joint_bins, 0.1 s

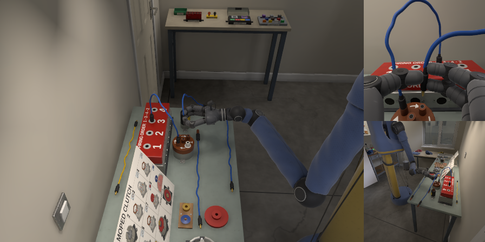R joints 18 3 120 108 -68 -26 99, 190 -940 208, 55 -83 -12, -83 -54 -10, 3, tips 0 -12 156, 15 12 159, -15 13 160. Torso joints 923. Base. Camera 1105 -270 1193, -60 -44 -66, -59 81 -1

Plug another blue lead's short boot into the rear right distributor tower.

117 134 124 115 115 137 126 0 128 128 128 128 128 128 128 128 128 128 128 128 128
